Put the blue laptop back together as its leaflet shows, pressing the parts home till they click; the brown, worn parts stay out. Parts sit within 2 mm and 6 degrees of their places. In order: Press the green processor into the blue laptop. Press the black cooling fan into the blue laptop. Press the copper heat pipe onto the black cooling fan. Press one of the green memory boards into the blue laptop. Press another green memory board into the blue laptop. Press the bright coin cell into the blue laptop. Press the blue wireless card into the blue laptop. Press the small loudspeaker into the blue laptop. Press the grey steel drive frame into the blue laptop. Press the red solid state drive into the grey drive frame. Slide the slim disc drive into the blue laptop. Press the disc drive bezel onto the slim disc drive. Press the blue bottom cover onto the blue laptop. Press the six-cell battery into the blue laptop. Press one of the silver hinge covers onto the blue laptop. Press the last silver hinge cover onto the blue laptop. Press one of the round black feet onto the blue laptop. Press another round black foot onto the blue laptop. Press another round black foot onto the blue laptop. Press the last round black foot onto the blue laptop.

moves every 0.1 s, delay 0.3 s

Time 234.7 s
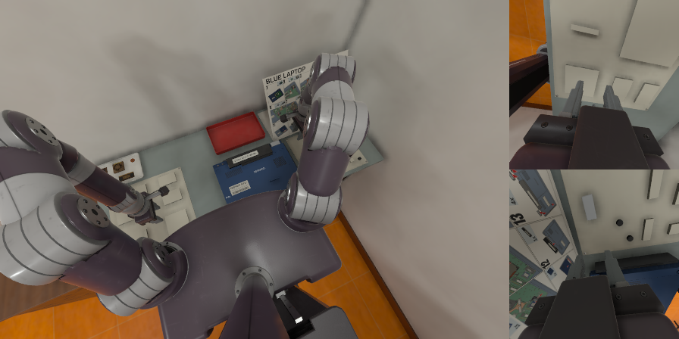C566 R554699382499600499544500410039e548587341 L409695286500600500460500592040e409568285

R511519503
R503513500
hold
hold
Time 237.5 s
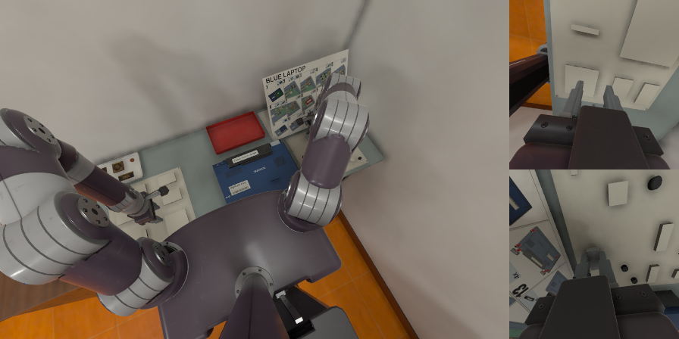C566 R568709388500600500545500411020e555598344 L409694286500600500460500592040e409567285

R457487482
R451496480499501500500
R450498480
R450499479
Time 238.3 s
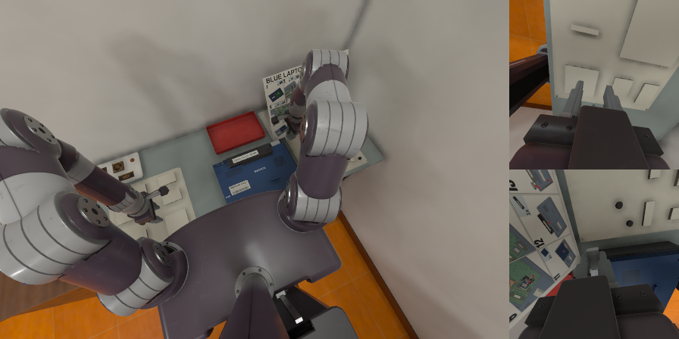C566 R535696375501600500544500410020e534579338 L409694286500600500460500592040e409567286

R451499480
R450499480
R451499480500501501500
R451500479
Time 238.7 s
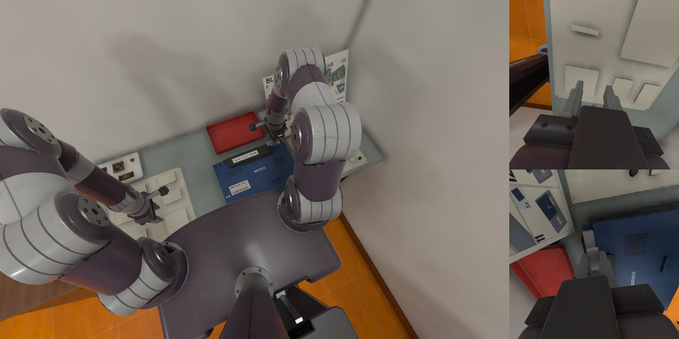C566 R514696366501600500543500410020e521577334 L409694286500600500460500592040e409567286

R451499479
R451499480499501501500
R451499480
R451500480
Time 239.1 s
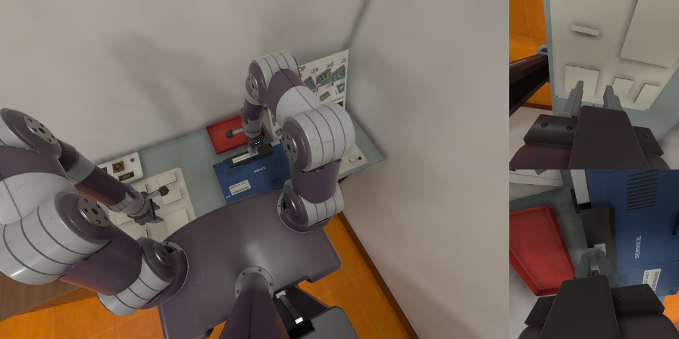C566 R493696358501600501542500409020e507577329 L409694286500600500460500592040e409567286

R452500481500501502500
R462505484
R473509489
R487507494
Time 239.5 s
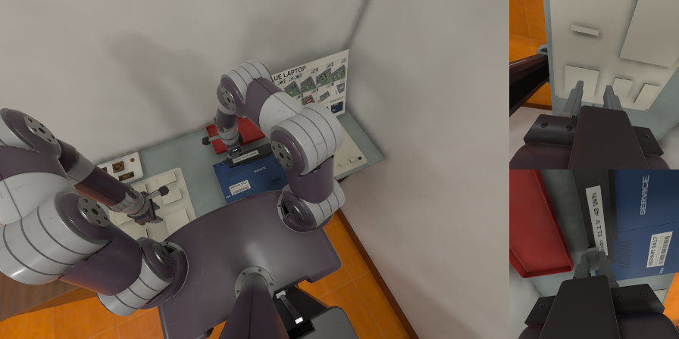C566 R472697349501600500540500409020e495578323 L409694286500600500460500592040e410567286

R496502497
hold
hold
hold
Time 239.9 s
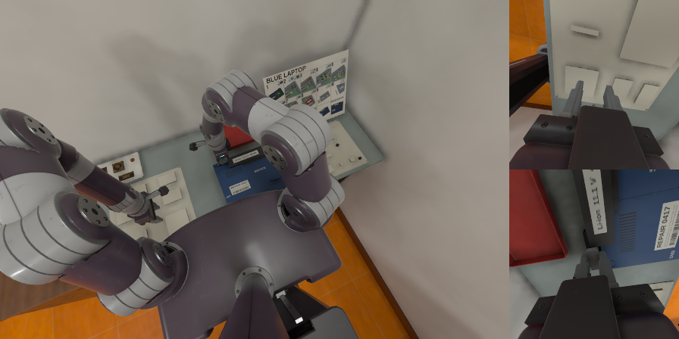C566 R465699346500600500540500408020e490581322 L409694286500600500460500592040e410567286

hold
R502500500
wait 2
R501499500
hold
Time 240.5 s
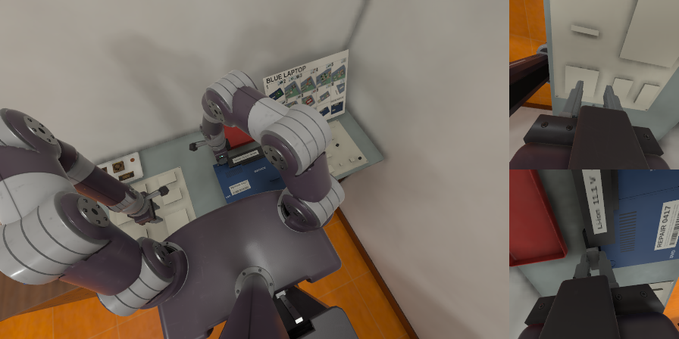C566 R465699347500600500540500408020e490581322 L409694286500600500460500592040e410567286

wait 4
R497501496
R493502493
R494505495
R497508498500500500500
R500507499
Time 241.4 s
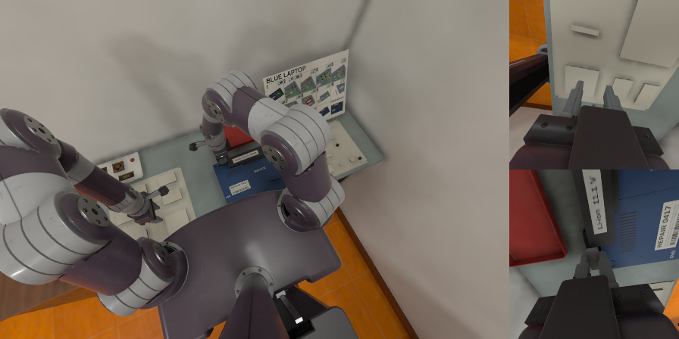C566 R464700346500600500540500408020e489582321 L409694286500600500460500592040e409567286

R501504499
R501502499
R501502499
R501502499
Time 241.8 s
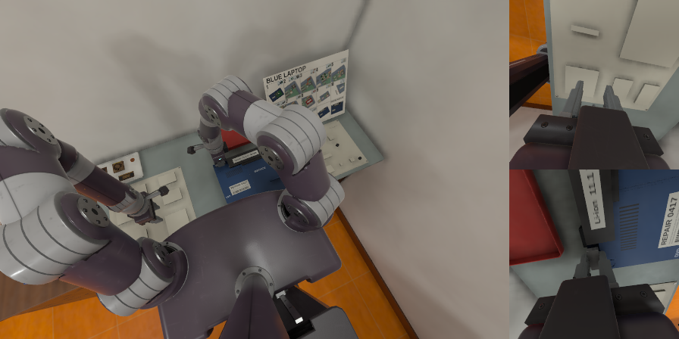C566 R462703345500600500540500408020e488585322 L409694286500600500460500592040e410567286

R501502499
hold
hold
R501500499500500500510
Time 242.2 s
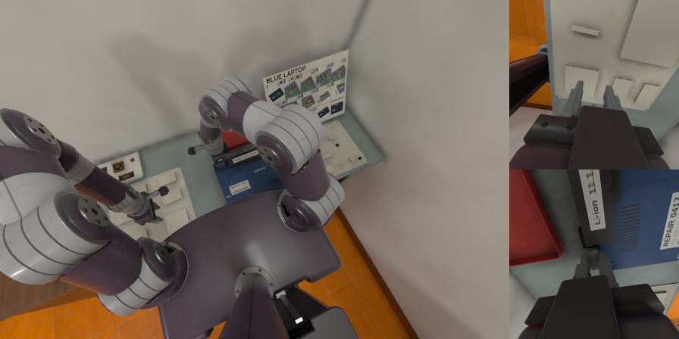C566 R462704345500600500540500408020e488586322 L409694286500600500460500592040e410567286

R501500499500500500505
R501499499
R501496500
R501494500
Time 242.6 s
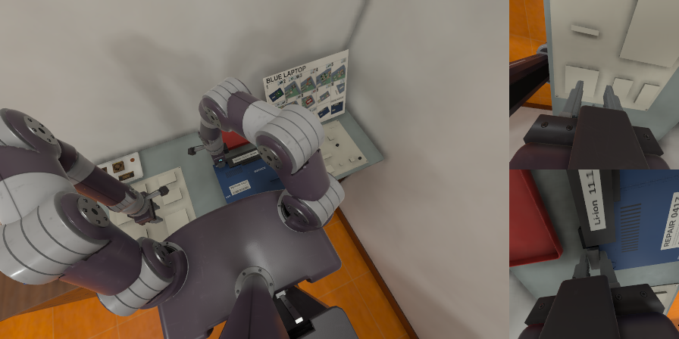C566 R462704345500600500540500408030e487586322 L409694286500600500460500592040e410567286

R501494499
hold
hold
R501499500500500500475
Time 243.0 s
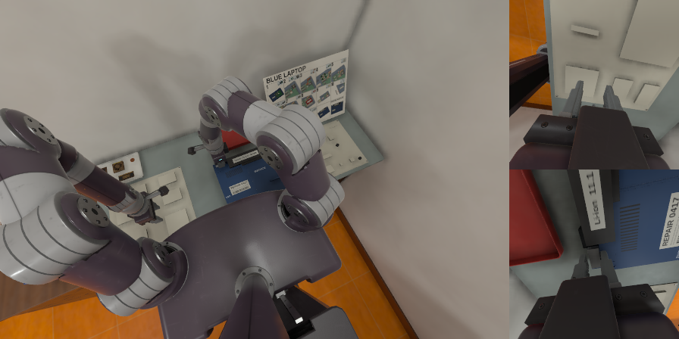C566 R462703345500600500540500408025e488584321 L409694286500600500460500592040e410567286

hold
hold
hold
R500500499
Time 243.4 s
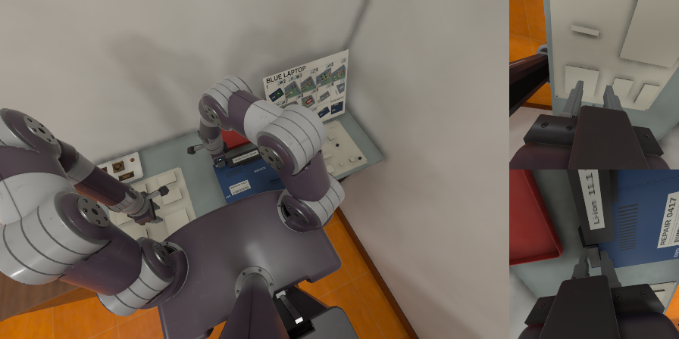C566 R462702345500600500540500408000e488584321 L409694286500600500460500592040e410567286

R499505500
R498510500
R499512500
R500513499
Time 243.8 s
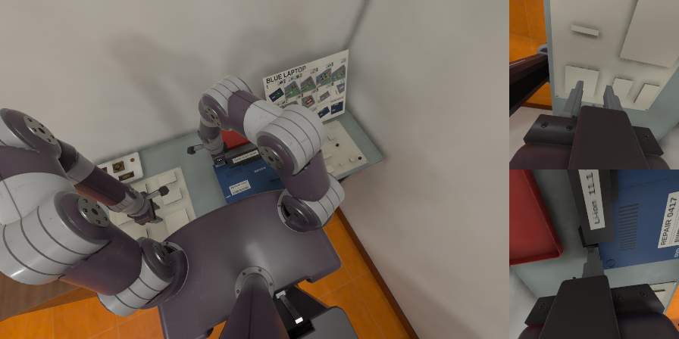C566 R462703345500600500540500408000e487585322 L409694286500600500460500592040e410567286

R500514499
hold
hold
R500505499
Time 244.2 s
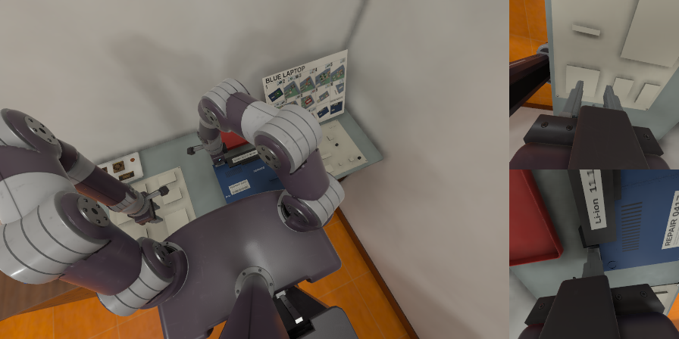C566 R461705346500600500540500408000e486587324 L409694287500600500460500592040e408568287

R500496499500500500500
R500486499e506491493 Le500499501
R500479499
R502479498
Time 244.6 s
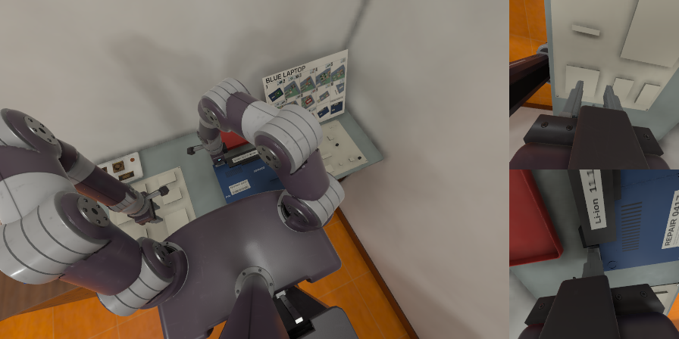C566 R461704345501600500540500408000e487585322 L409694286500600500460500592040e410567286

R502482498
R501490499
hold
hold
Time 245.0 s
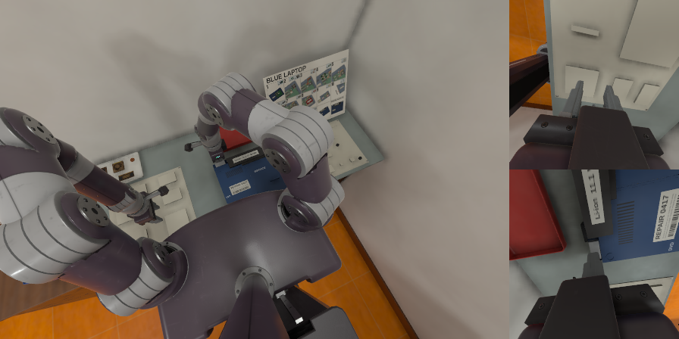C566 R461695345500600500540500408000e490579319 L409694286500600500460500592040e409567286

hold
hold
hold
L502499500
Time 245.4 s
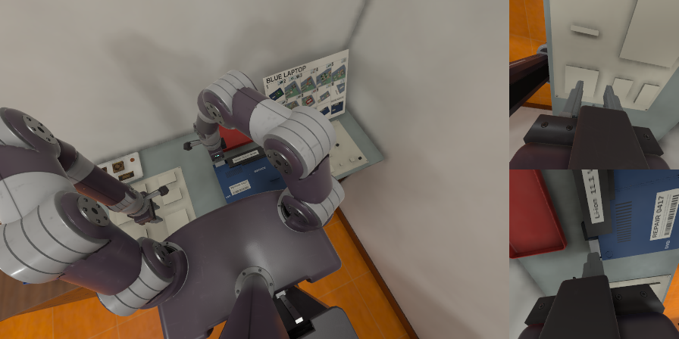C566 R461695345500600500540500408000e490579319 L409694286500600500460500592040e410567286

R502499499
hold
hold
hold
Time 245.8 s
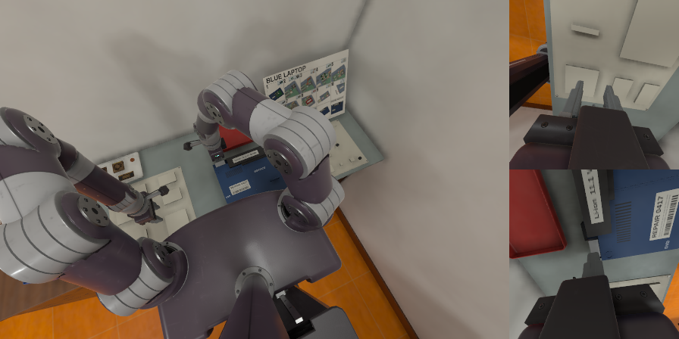C566 R461695345500600500540500408000e490579319 L409694286500600500460500592040e410567286

L501500500 B496499500
B484495500
B469491500
B459489500
B458489500
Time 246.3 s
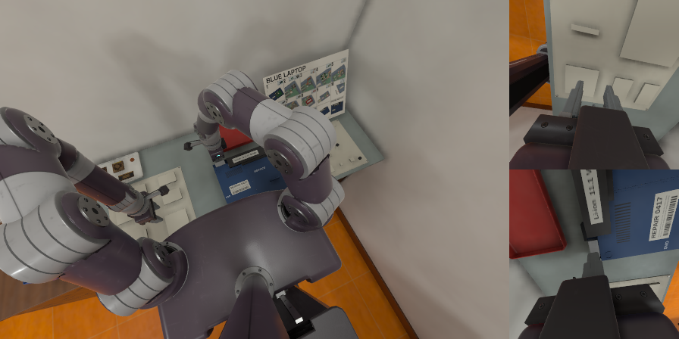C566 R462695344501600500540500408000e492579316 L410694286500600500460500592040e412567284

B467491500
B482495500
hold
R496503506 L496502506
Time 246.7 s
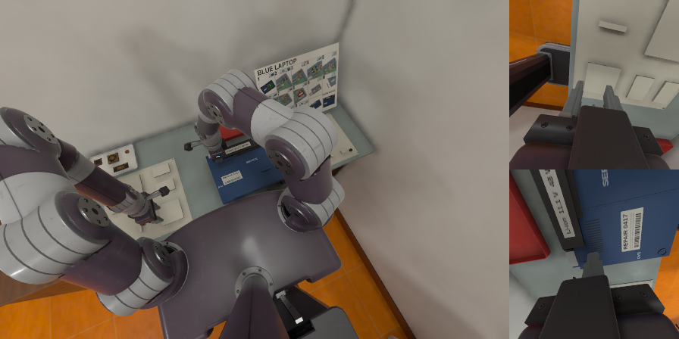C566 R461694345500600501540501408000e489579319 L409693287500600500460499592040e409567287

hold
hold
hold
hold
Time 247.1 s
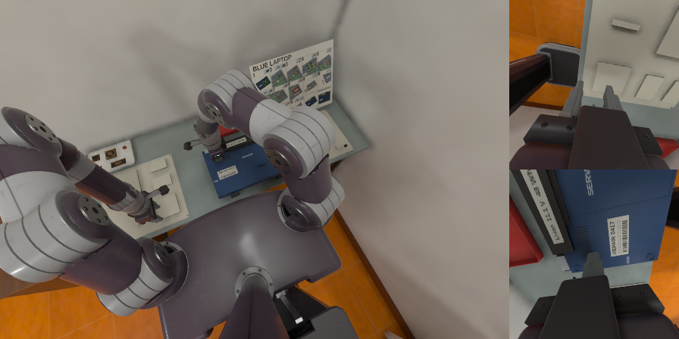C566 R462695344501600500540500408000e491579318 L410694286500600500460500592040e411567285

hold
hold
hold
R511499503500497500532
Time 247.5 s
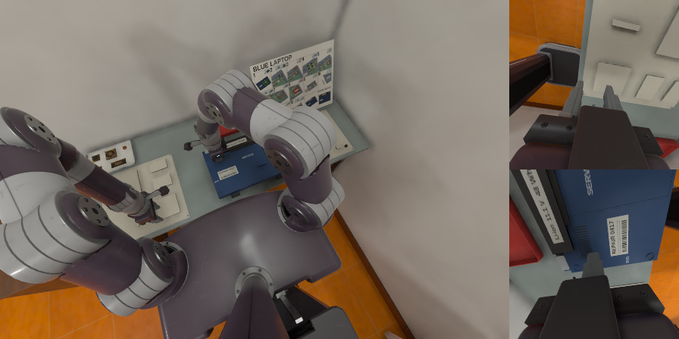C566 R461694345500600500540500408000e490579319 L409694286500600500460500592040e409567287

R523500506500494500500
R536501512500491500500
R546501516500488500500
R551501519500487500500
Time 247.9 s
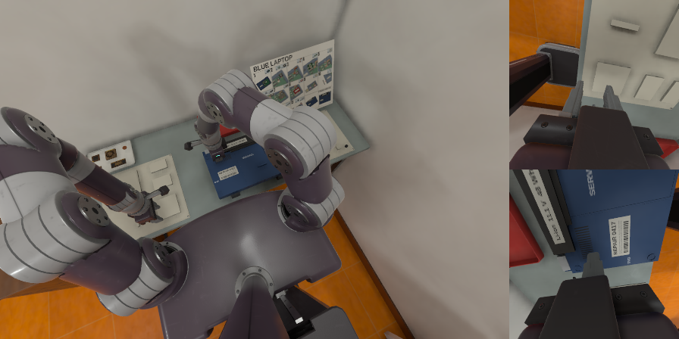C566 R465695346500600500543500410022e493578320 L410694286500600500460500592040e410567286

R552502518500487500500
R553502519501486500500
R553501519501486499500
R553501518500486499500
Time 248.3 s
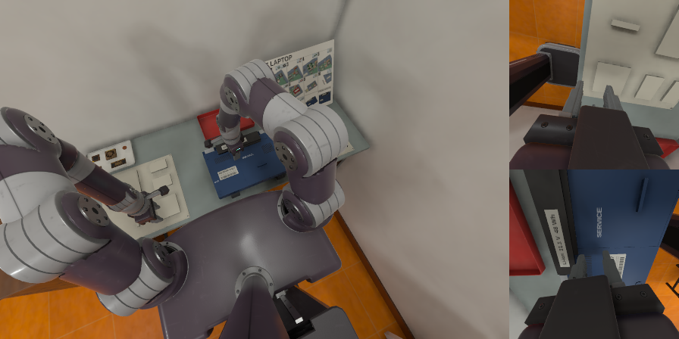C566 R484696353500600500558500419032e504576327 L409694286500600500460500592040e410567286

R552502519500486499500
R553502519501486499500
R553502519501486499500
R552501519500486499500
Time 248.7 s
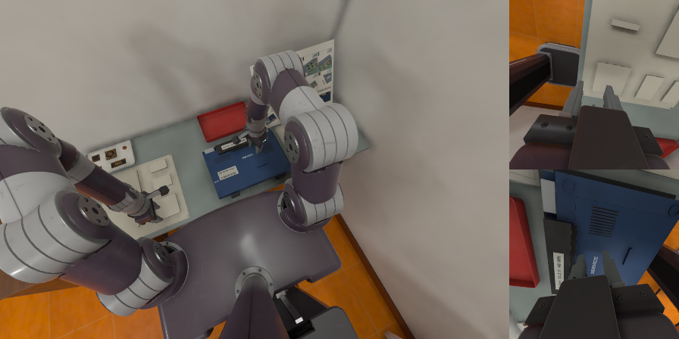C566 R506697362499600500574501433032e518577333 L409694286500600500460500592040e409567286

R552502519500486499500
R550506518501487499500
R545511516501488498500
R530518510500492498500
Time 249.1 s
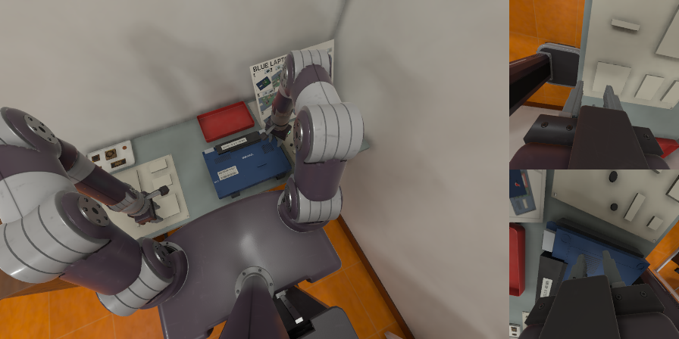C566 R529698371499600499587501450032e533580337 L409694286500600500460500592040e409567286

R514522505
R504515502501499499500
hold
hold
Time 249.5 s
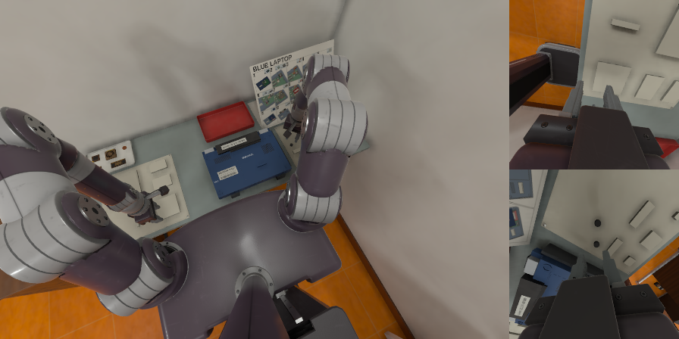C566 R544704376499600499593500463032e541588342 L409694286500600500460500592040e409567286

hold
hold
hold
hold
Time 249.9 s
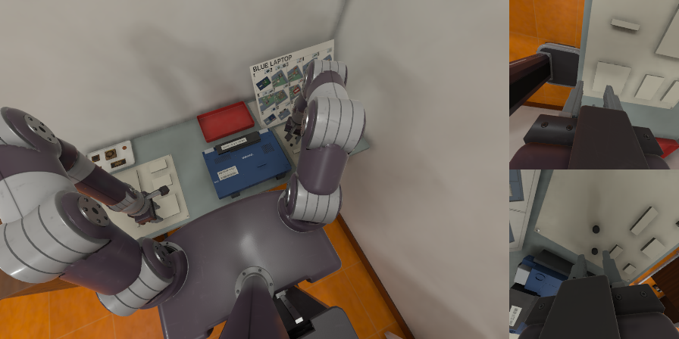C566 R545707377500600500593500464032e541589342 L409694286500600500460500592040e409567286

R499499500
hold
hold
hold
hold
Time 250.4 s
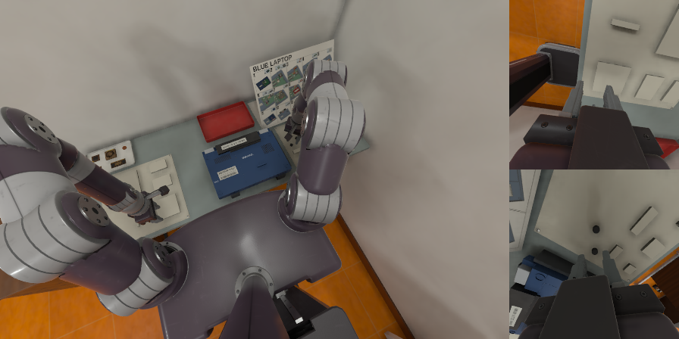C566 R545707377500600500593500464032e541589342 L409694286500600500460500592040e409567286

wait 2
R500508497500500500492
R500516496
R500516497
R500512498
R500509498
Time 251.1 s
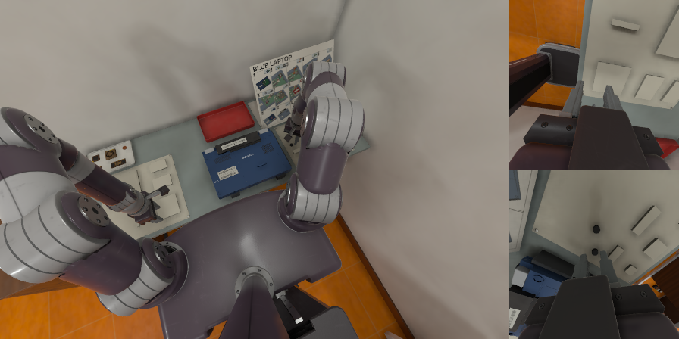C566 R545711376500600500593500464024e541592343 L409694286500600500460500592040e409567286

R500507499
R500504499
hold
hold
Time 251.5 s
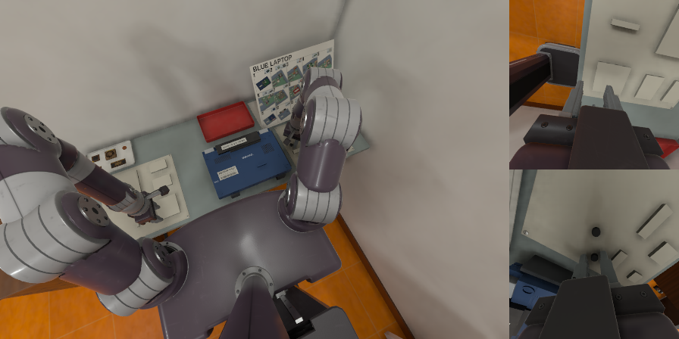C566 R545716376500600500593500464024e541596344 L409694286500600500460500592040e409567286

R500499499500500500483
hold
hold
hold
hold
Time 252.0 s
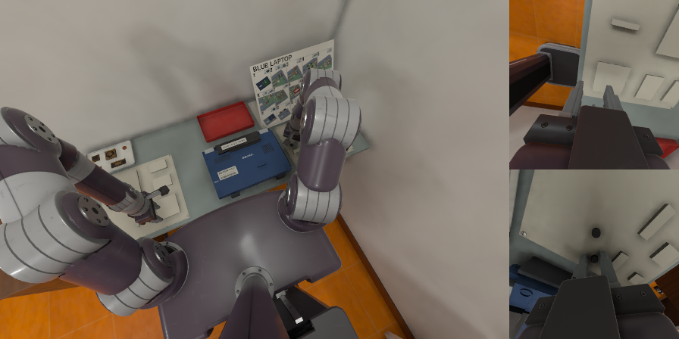C566 R545716376500600500593500464013e541596344 L409694286500600500460500592040e409567286

hold
R500485499
R500470498
R499460494500497500500
R497458489500494500500
R495469481499489500500
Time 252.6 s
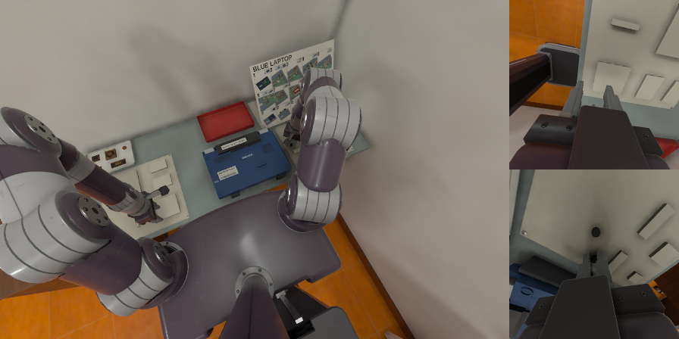C566 R545712376500600500593500464012e541591342 L409694286500600500460500592040e409567286

R493483475499484500500e496481484
R492492473499482500500e495488484
R492496472499482500500
R492497472499483501500
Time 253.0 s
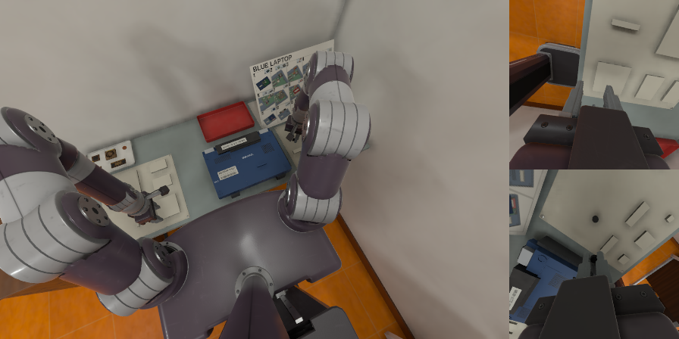C566 R543697370500600501597500475012e540578336 L409694286500600500460500592040e409567286

R493497472500483501500
R493497472500483500500
R492497473500482500500
R492497473500482500500
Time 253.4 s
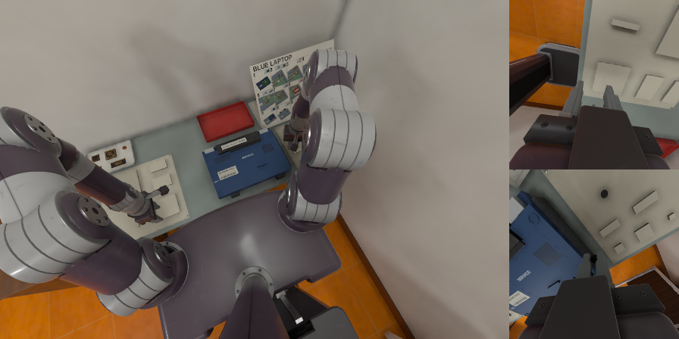C566 R540696359500600500600500502012e538574330 L409694286500600500460500592040e409567286

R493498474499484500500
R494503478499487500500
R496508484500490500500
R498506491500495500500
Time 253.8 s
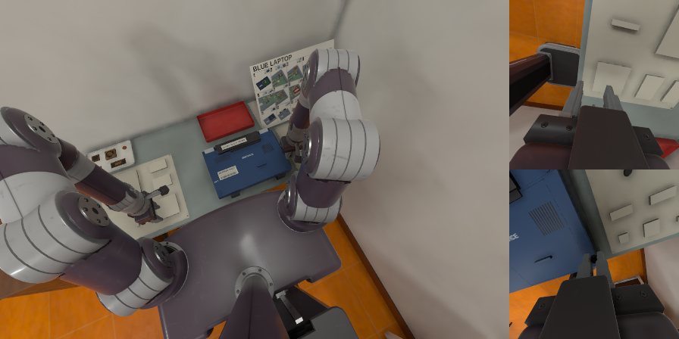C566 R537695347500600501596500528012e536570325 L409694286500600500460500592040e409567286

hold
hold
hold
hold
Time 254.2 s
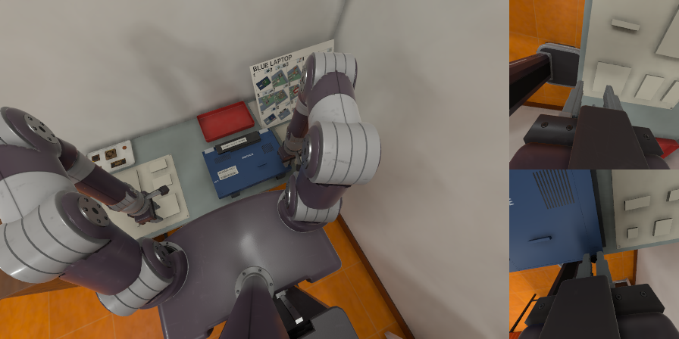C566 R535697342500600500592500540012e535572325 L409694286500600500460500592040e409567286

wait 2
R503503501500499500500
R505507502
R504510501
R501511500
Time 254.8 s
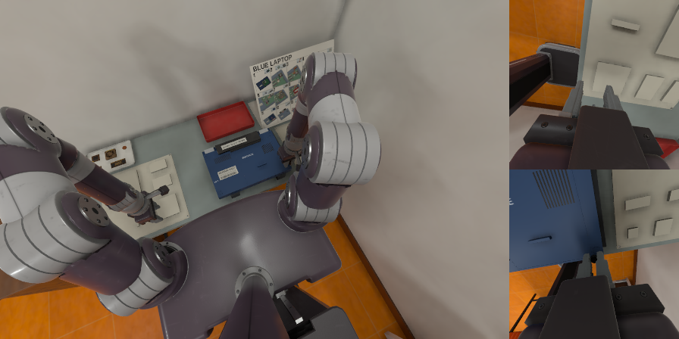C566 R536698342500600500592500540012e535572325 L409694286500600500460500592040e409567286

R500509499
R500506499
hold
hold
